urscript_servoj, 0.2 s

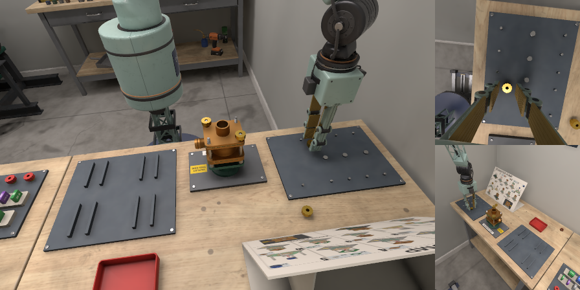R joints 48 52 102 0 27 -46, 552 -590 39, 0 0 -100, -4 -100 0, 44. Torso joints 243. Camera 234 -1087 563, 4 70 -71, 99 -12 -7
servoj([0.8453, 0.9066, 1.7727, -0.0043, 0.4664, -0.7975])
rq_move(192)
set_torso([0.243])

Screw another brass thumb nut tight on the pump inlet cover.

servoj([0.8455, 0.9117, 1.7755, -0.0036, 0.4534, -0.7958])
